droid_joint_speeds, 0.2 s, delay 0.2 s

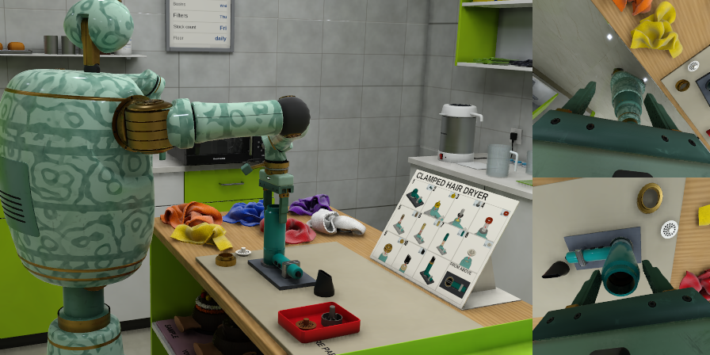R joints 99 28 -113 88 -108 83 -132, 500 -152 165, 0 -1 -100, 24 97 0, 72. L joints 106 63 -97 123 134 -111 111, 376 270 287, -1 0 -100, 26 -96 0, 86. Torso joints 423. Base. Camera -750 -1437 647, 67 71 -21, 73 -68 3

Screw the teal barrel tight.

[-0.03, 0.02, 0.04, 0.01, -0.06, 0.04, 0.64, 0.52, 0.00, 0.00, 0.00, 0.00, 0.00, 0.00, 0.00, 0.22, 0.000, 0.000, 0.000, 0.00]
